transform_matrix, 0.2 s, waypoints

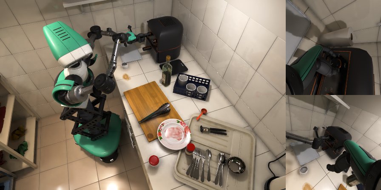R 406 236 343, -5 38 -92, 59 75 28, 54, tips 15 12 124, 24 81 125, 6 82 126, -10 40 66, -22 39 59. L 539 560 202, 93 36 0, 29 -73 62, 37, tips 15 -20 125, 24 -72 125, 6 -72 125, -10 -43 56, -22 -41 51. Base. Camera 572 -916 1123, -5 63 -77, 100 3 -4
right matrix: -0.804 0.592 -0.050 0.406 0.532 0.755 0.385 0.236 0.265 0.283 -0.922 0.343; gripper: 0.054; thumb: 0.015 0.012 0.124; index: 0.024 0.081 0.125; middle: 0.006 0.082 0.126; ring: -0.010 0.040 0.066; little: -0.022 0.039 0.059
left matrix: -0.219 0.286 0.933 0.539 0.575 -0.735 0.360 0.560 0.788 0.615 -0.004 0.202; gripper: 0.037; thumb: 0.015 -0.020 0.125; index: 0.024 -0.072 0.125; middle: 0.006 -0.072 0.125; ring: -0.010 -0.043 0.056; little: -0.022 -0.041 0.051
base: 0.000 0.000 0.000

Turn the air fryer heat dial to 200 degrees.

right matrix: -0.800 0.599 -0.046 0.406 0.539 0.749 0.386 0.237 0.265 0.284 -0.921 0.344; index: 0.023 0.081 0.125; middle: 0.006 0.082 0.125; ring: -0.010 0.040 0.065; little: -0.021 0.039 0.059
left matrix: -0.219 0.286 0.933 0.540 0.576 -0.734 0.360 0.560 0.788 0.616 -0.004 0.202; gripper: 0.058; thumb: 0.015 -0.011 0.124; index: 0.024 -0.083 0.125; middle: 0.006 -0.083 0.125; ring: -0.010 -0.040 0.065; little: -0.021 -0.039 0.059
